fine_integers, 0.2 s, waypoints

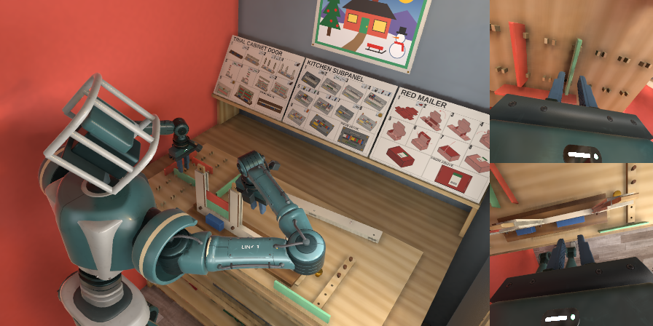R 401 -218 287, 24 0 -97, 3 -100 1, 24. L 559 303 84, 1 0 -100, -100 -1 -1, 26. Base. Camera -345 -742 1154, 63 49 -61, 63 -77 3
40079,-21778,28669,31110,526,3830,2430,55865,30276,8447,-22269,22135,-100,2569,0,0,0

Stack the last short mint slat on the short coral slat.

40091,-21767,28657,31102,528,3823,2430,55664,30158,5747,-22198,22091,-72,2569,2,2,0
